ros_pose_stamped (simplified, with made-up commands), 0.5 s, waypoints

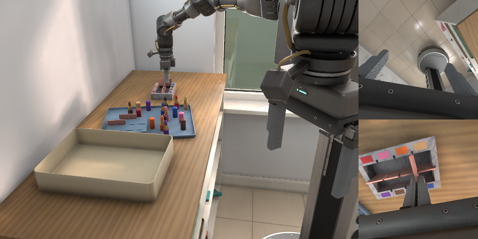R 250 -817 922, 0 0 -100, -53 -85 0, 2. L 563 393 1259, 0 0 -100, 0 -100 0, 110. Base. Camera 868 658 1519, -37 -81 -46, -90 43 -3
right_pose: {position: {x: 0.2502, y: -0.8168, z: 0.9215}, orientation: {x: 0.961, y: -0.276, z: -0.002, w: 0.001}}
right_gripper: {position: 0.0017}
left_pose: {position: {x: 0.5627, y: 0.3933, z: 1.2594}, orientation: {x: -1.000, y: 0.000, z: 0.000, w: 0.000}}
left_gripper: {position: 0.1100}
base: {forward: 0.0000, left: 0.0000, turn_left: 0.000}

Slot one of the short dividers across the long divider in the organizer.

right_pose: {position: {x: 0.2505, y: -0.8170, z: 0.9129}, orientation: {x: 0.961, y: -0.276, z: -0.001, w: 0.001}}
right_gripper: {position: 0.0000}
left_pose: {position: {x: 0.5624, y: 0.3939, z: 1.2592}, orientation: {x: -1.000, y: 0.000, z: 0.000, w: 0.000}}
base: {forward: 0.0005, left: 0.0000, turn_left: -0.001}
